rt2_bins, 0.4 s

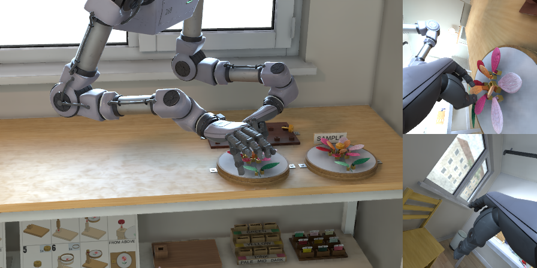R 406 -236 217, 67 -20 -71, 67 -25 70, 96, tips 15 -12 123, 26 105 124, 5 106 125, -16 106 122, -40 102 103. L 277 118 72, 29 -52 -80, 74 65 -16, 8, tips 14 -30 124, 22 -61 126, 5 -45 63, -12 -43 56, -28 -40 51. Base. Camera 897 -1605 930, -38 83 -41, 90 43 2

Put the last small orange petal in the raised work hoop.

0 128 128 128 128 128 128 0 128 128 128 128 128 128 128 128 128 128 128 128 128 128 128 129 126 128 126 126 128 255 128 128 128 128 128 128 128 128 128 128 128 128 128 128 128 128 128 128
